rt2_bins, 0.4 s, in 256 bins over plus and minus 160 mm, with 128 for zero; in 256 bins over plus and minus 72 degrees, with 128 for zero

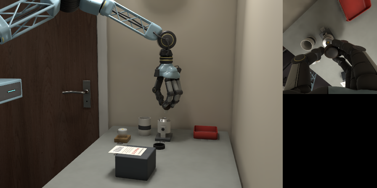R 769 413 1015, 0 0 -100, 77 -64 0, 42, tips 0 -27 174, 30 14 174, 0 38 179, -30 20 176. Camera 858 -1001 1272, -14 98 -15, 99 14 0

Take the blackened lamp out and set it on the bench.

0 169 95 108 128 127 121 209 128 127 129 128 127 128 128 127 127 128 128 128
